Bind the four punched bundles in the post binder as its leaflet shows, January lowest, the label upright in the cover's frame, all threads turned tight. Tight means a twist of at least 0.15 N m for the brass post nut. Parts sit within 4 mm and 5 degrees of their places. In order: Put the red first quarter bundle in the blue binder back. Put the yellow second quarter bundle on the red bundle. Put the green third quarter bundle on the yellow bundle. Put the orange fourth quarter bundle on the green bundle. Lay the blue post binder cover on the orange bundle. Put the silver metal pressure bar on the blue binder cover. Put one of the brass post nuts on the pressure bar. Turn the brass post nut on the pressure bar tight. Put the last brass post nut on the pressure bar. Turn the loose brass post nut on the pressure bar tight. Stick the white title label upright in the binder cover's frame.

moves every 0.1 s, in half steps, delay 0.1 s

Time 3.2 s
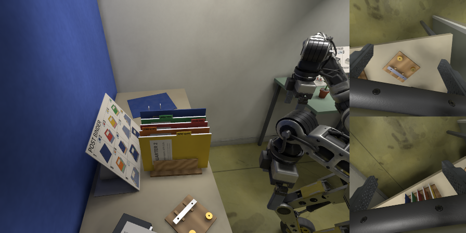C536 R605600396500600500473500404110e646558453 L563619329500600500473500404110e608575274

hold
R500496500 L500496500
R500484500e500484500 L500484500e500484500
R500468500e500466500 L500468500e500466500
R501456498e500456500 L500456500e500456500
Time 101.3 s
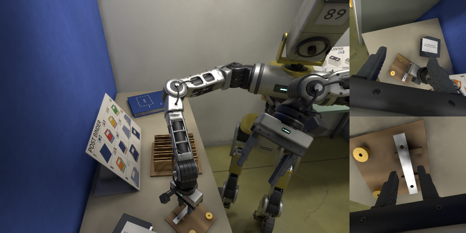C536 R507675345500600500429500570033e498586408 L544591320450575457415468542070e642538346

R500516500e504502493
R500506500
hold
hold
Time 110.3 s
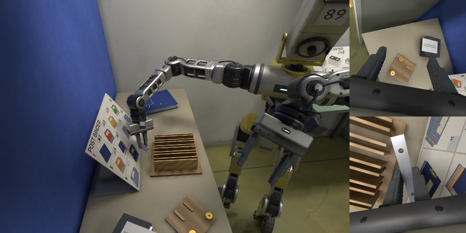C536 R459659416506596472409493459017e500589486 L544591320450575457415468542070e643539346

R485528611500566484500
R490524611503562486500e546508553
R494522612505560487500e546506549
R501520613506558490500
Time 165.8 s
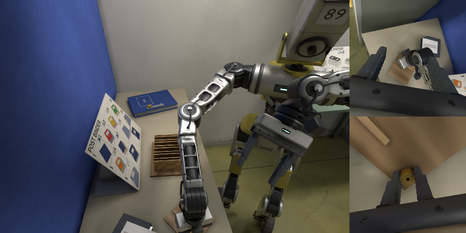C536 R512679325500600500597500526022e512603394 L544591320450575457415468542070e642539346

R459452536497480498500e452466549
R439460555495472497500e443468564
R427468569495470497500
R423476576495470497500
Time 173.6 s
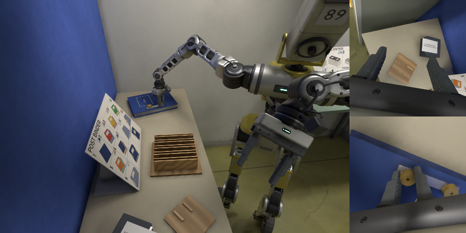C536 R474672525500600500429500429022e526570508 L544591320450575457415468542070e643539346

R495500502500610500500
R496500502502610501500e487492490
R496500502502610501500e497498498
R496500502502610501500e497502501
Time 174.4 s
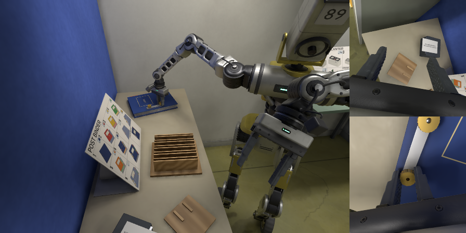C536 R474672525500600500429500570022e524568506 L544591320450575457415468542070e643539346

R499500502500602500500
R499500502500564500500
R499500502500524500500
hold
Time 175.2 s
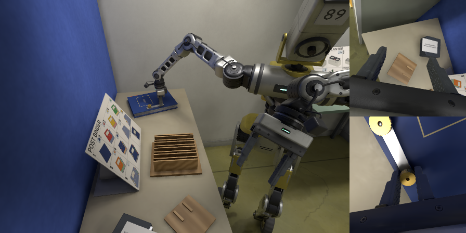C536 R473671525500600500479500598032e522567505 L544591320450575457415468542070e643539346

R501498498501416498500
R500500500500398500500
R500500500500396500500
R502500501500396500500
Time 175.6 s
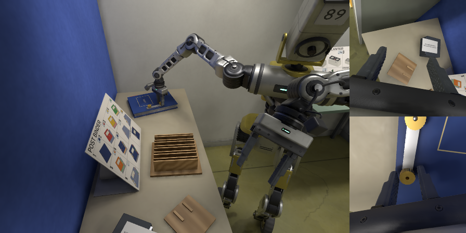C536 R474671525500600500421500561032e527570508 L544591320450575457415468542070e643539346

R500500500500396500500
R500500500500398500500
R500500500500398500500
R500500500500396500500
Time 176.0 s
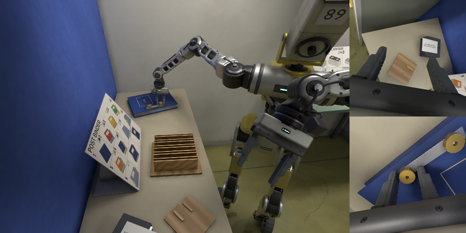C536 R474671525500600500400500497032e530573511 L544591320450575457415468542070e643539346

R500500500500396500500
R500500500500396500500
R500500500500396500500
R500500500500396500500
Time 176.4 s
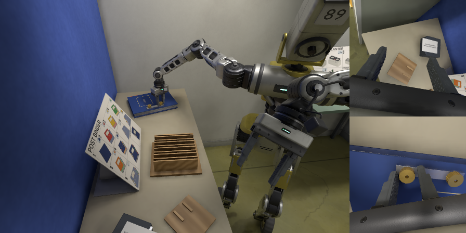C536 R474671525500600500440500420032e534578514 L544591320450575457415468542070e643539346

R500500500500396500500
R500500500500396500500
R500502500500396500500
R500500500500396500500
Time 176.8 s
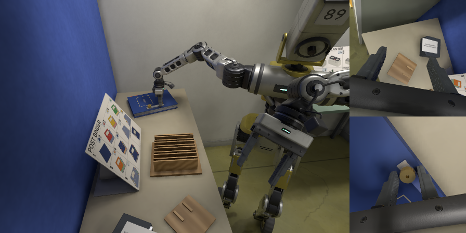C536 R474671525500600500504500400032e536581515 L544591320450575457415468542070e643539346

R500500500500396500500
R500500500500396500500
R500500500500396500500
R500500500500396500500e504502500
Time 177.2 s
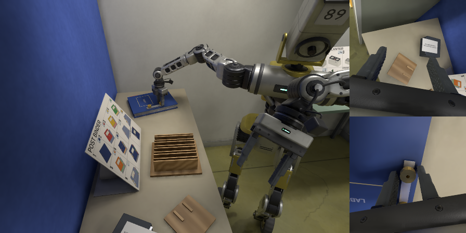C536 R474671525500600500580499440032e538584515 L544591320450575457415468542070e643539346

R500500500500396500500
R500500500500396500500
R500500500499396502500
R500500500499396502500
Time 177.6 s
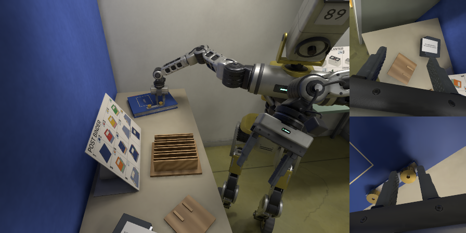C536 R474671525500600500599500515032e539586516 L544591320450575457415468542070e643539346

R500500500500396500500
R500500500502396501500
R500500500500404500500
R500500500500440500500
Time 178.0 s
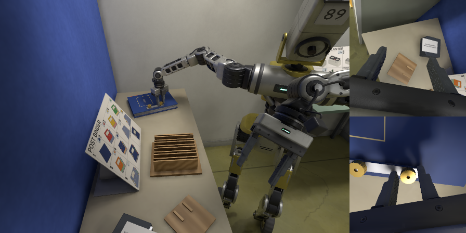C536 R474671525500600500561500579032e539587516 L544591320450575457415468542070e643539346

R500500500500478500500
R500500500
R500500500500500500468
hold
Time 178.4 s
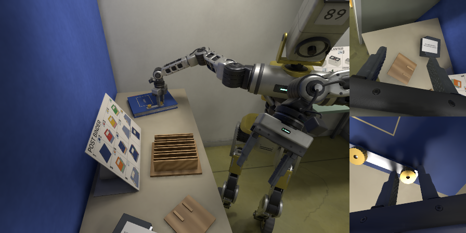C536 R474671525500600500553500585032e539588516 L544591320450575457415468542070e643539346

R500502500
hold
R498502499500508500500
R498502499500548500500
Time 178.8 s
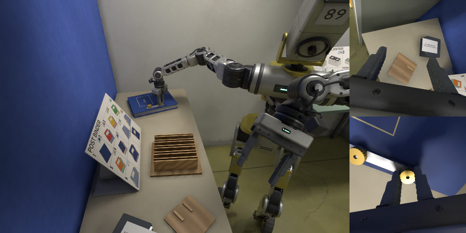C536 R474671525500600500553500585022e539588516 L544591320450575457415468542070e643539346

R498502499500588500500
R498502499500606500500
R498502499500610500500
R498502499500610500500
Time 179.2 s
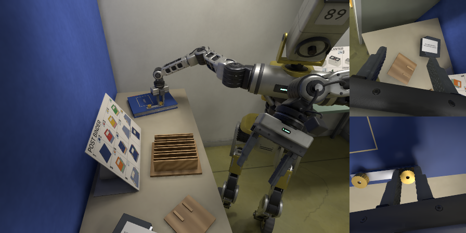C536 R474671525500600500597500525022e539587516 L544591320450575457415468542070e643539346

R498502499500610500500e494488499
R498502499500610500500
R498502499500610500500
R498502499500608500500
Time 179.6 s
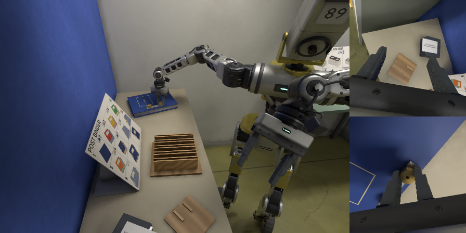C536 R474671525500600500584500445022e538584515 L544591320450575457415468542070e642538346

R498502499500610500500
R498502499500610500500e487482495
R498502499500610500500
R498502499500610500500
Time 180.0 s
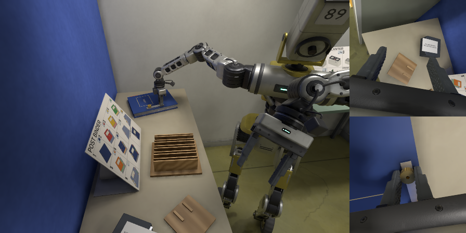C536 R474671525500600500516500401022e536581515 L544591320450575457415468542070e643539346

R498502499500610500500
R497502501500610500500
R497502501500610500500
R497502501500610500500
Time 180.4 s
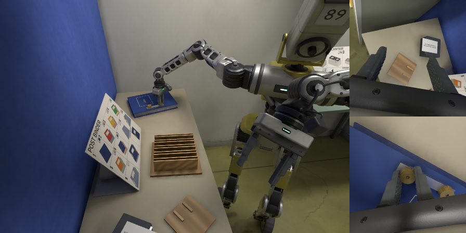C536 R474671525500600500438500422022e534578513 L544591320450575457415468542070e643539346

R497502501500610500500
R497500501500610500500
R497500501500610500500
R497500501500610500500
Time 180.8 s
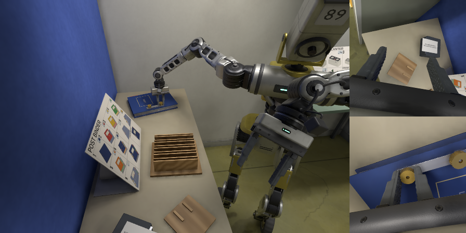C536 R474671525500600500401500483022e532575512 L544591320450575457415468542070e643539346

R497500501500610500500
R499500502500610500500
R499500502500610500500e474476481
R499500502500610500500
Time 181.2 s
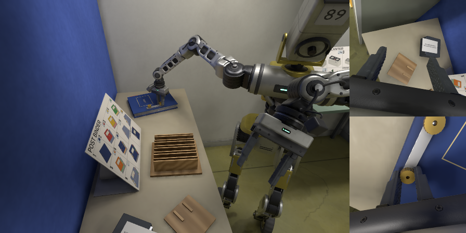C536 R474671525500600500428500570022e527570509 L544591320450575457415468542070e643539346

R500500500500610500500
R500500500500608500500
R500500500501602498500
R500500500501564498500
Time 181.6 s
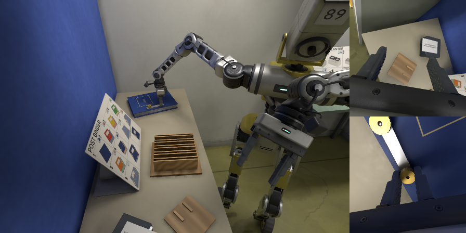C536 R474671525500600500492500600022e523567506 L544591320450575457415468542070e643539346

R500500500500522500500
hold
hold
R500500500500500500510
hold
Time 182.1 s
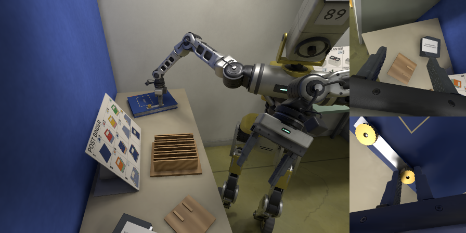C536 R474671525500600500511500599022e521566504 L544591320450575457415468542070e643539346

R500498500
hold
R500500500500474500500
R500500500500430500500
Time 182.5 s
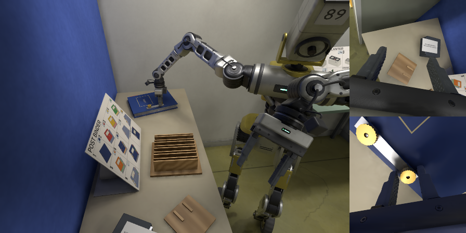C536 R474671525500600500508500600032e522566504 L544591320450575457415468542070e643539346

R500500500500400500500
R500500500500392500500
R500500500500392500500
R500500500500392500500
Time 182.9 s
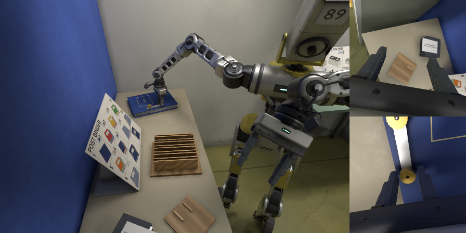C536 R474671525500600500440500580032e527569508 L544591320450575457415468542070e643539346

R500500500500390500500
R500500500500390500500
R500500500500392500500
R498500499500392500500
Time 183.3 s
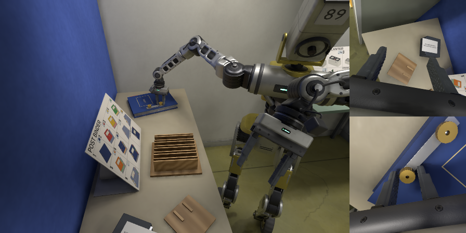C536 R474671525500600500400500509032e531574512 L544591320450575457415468542070e643539346

R500500500500390500500
R500502500500390500500
R500500500500390500500
R500500500500392500500
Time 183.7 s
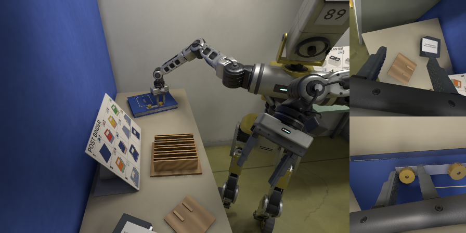C536 R474671525500600500426500433032e534578514 L544591320450575457415468542070e643539346

R500500500500392500500
R500500500500390500500
R500500500500390500500
R500500500500390500500
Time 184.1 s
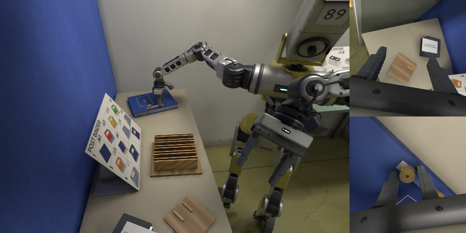C536 R474671525500600500500500400032e537582515 L544591320450575457415468542070e643539346

R500500500500392500500
R500500500500392500500
R502500501500390500500e502504501
R500500500500390500500
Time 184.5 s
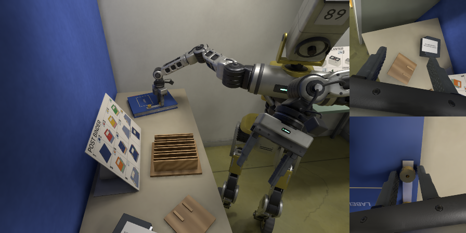C536 R474671525500600500566500425032e538584515 L544591320450575457415468542070e643539346

R500500500502390501500
R500500500500390500500
R500500500500390500500
R498502499500392500500
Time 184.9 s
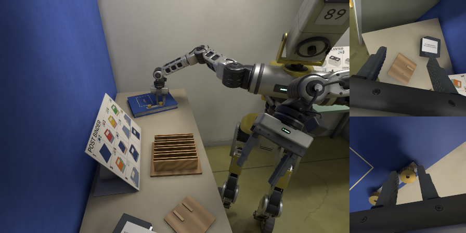C536 R474671525500600500600500498032e538585516 L544591320450575457415468542070e643539346

R500500500500392500500
R500500500500390500500
R500500500500414500500
R500500500500460500500
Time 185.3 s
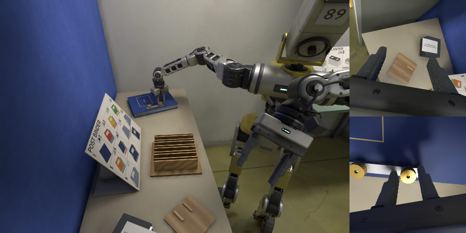C536 R474671525500600500563500578032e539588516 L544591320450575457415468542070e643539346

hold
hold
R500500500500500500468
hold
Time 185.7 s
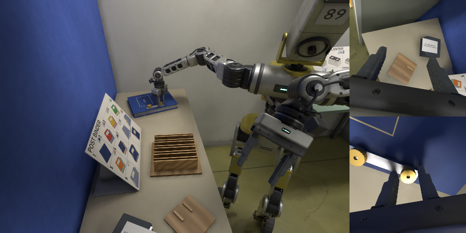C536 R474671525500600500555500584030e539588516 L544591320450575457415468542070e642539346

R500502500
hold
R500502500499526502500
R500502500499570502500
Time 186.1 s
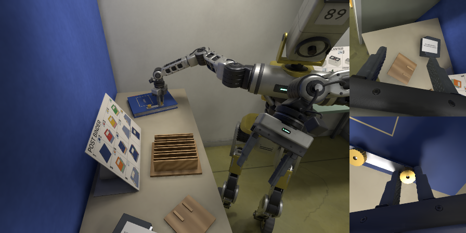C536 R474671525500600500561500579024e539588516 L544591320450575457415468542070e643539346

R500502500500600500500
R498502499500608500500
R498502499500608500500
R498502499500610500500
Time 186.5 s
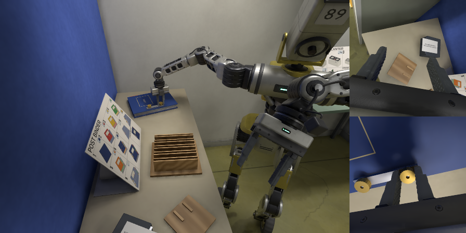C536 R474671525500600500597500523024e539587516 L544591320450575457415468542070e642539346

R498502499500610500500
R498502499500610500500e493484496
R498502499500610500500
R498502499500610500500
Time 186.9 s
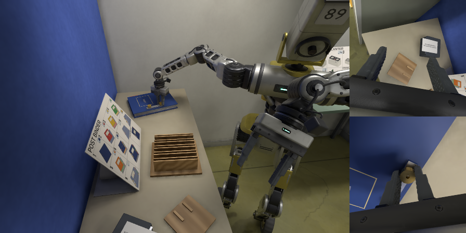C536 R474671525500600500583500444024e538584515 L544591320450575457415468542070e643538346

R498502499500610500500
R498500499500610500500
R497500501500610500500
R497500501500610500500
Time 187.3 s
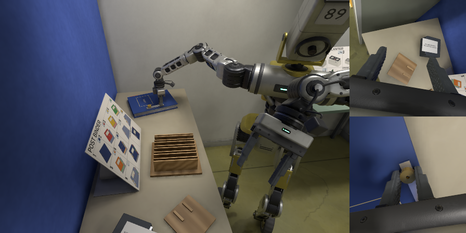C536 R474671525500600500504500400024e536581515 L544591320450575457415468542070e642538346

R497500501500610500500
R497500501500610500500
R497500501500610500500e486480492
R497500501500610500500
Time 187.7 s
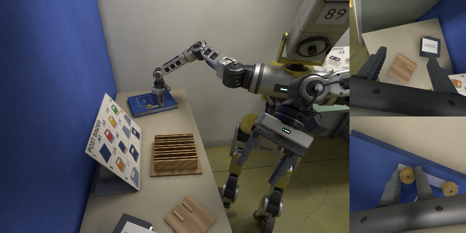C536 R474671525500600500428500430024e534578514 L544591320450575457415468542070e642538346

R497500501500610500500
R497500501500610500500
R497500501500610500500
R499500502500610500500
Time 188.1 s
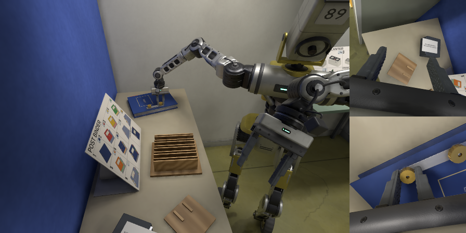C536 R474671525500600500400500506024e531574512 L544591320450575457415468542070e642538346

R499500502500610500500
R499500502501610498500
R499500502501610498500
R499500502500610500500
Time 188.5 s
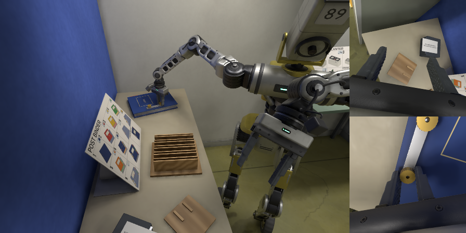C536 R474671525500600500437500578024e527570509 L544591320450575457415468542070e642538346

R500500500500610500500e471480479
R500500500500610500500
R500500500500584500500
R500500500500540500500
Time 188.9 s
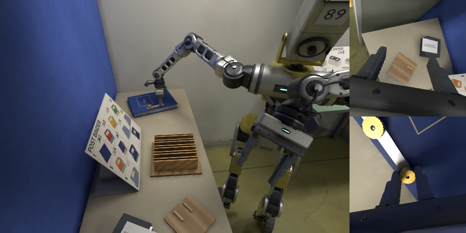C536 R474671525500600500508500600024e522566505 L544591320450575457415468542070e642539346

hold
hold
R500500500500500500510
R500500500500500500508
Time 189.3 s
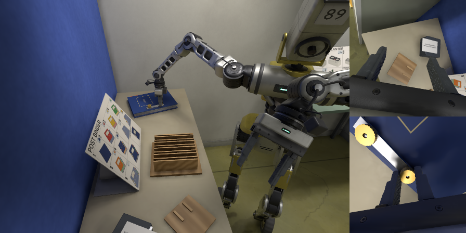C536 R474671525500600500513500599025e522566505 L544591320450575457415468542070e643539346

R500498500
hold
R500500500500492500500
R500500500500454500500
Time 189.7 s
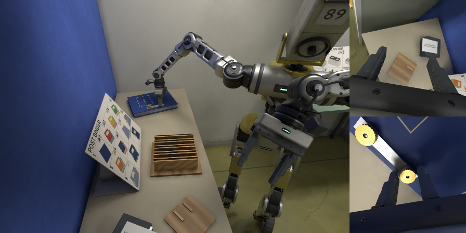C536 R474671525500600500510500599032e522566505 L544591320450575457415468542070e643539346

R500500500500412500500
R500500500500394500500
R500500500500390500500
R500500500500390500500
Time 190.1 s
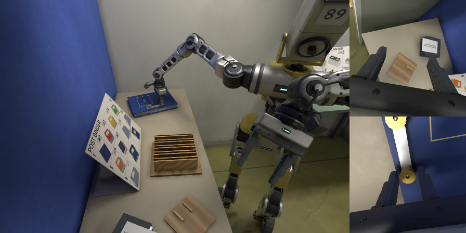C536 R474671525500600500441500581032e527570509 L544591320450575457415468542070e643539346

R500500500500392500500
R500500500500392500500
R500500500500390500500
R498500499500390500500
